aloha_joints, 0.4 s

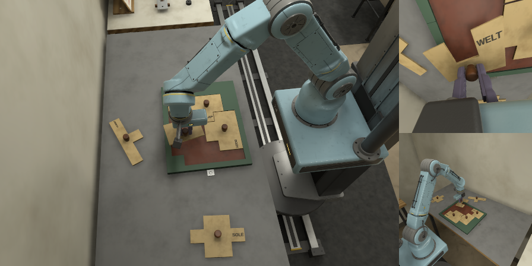R joints -14 34 -6 105 -8 48 82, 554 88 87, 1 0 -100, -100 -2 -1, 19. Torso joints 519. Base. Camera 561 608 921, -6 -52 -85, -99 12 0
[-0.251, 0.589, -0.102, 1.831, -0.139, 0.837, 1.439, 0.27, 0.519, 0.000, 0.000, 0.000]

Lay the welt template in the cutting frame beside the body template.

[-0.324, 0.634, -0.147, 1.881, -0.042, 0.729, 1.651, 0.14, 0.519, 0.000, 0.000, 0.000]
